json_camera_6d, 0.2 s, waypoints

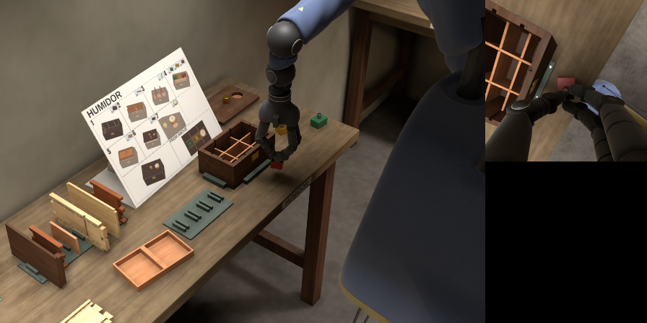R 99 -24 1783, 1 78 63, 97 15 -20, 0, tips 0 -13 176, 15 14 178, -15 4 175. Base. Camera 1175, 0 -79 -62
{"arm": {"position": [0.099, -0.024, 1.783], "rotation": [0.245, -0.608, 0.755, 0.970, 0.147, -0.195], "gripper": 0.000, "thumb": [0.000, -0.013, 0.176], "index": [0.015, 0.014, 0.178], "middle": [-0.015, 0.004, 0.175]}, "base": [0.000, 0.000, 0.000]}

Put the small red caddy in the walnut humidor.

{"arm": {"position": [0.085, -0.075, 1.765], "rotation": [0.347, -0.607, 0.715, 0.932, 0.306, -0.193], "gripper": 0.000, "thumb": [0.000, -0.007, 0.174], "index": [0.015, 0.004, 0.174], "middle": [-0.015, 0.004, 0.175]}, "base": [0.000, 0.000, 0.000]}
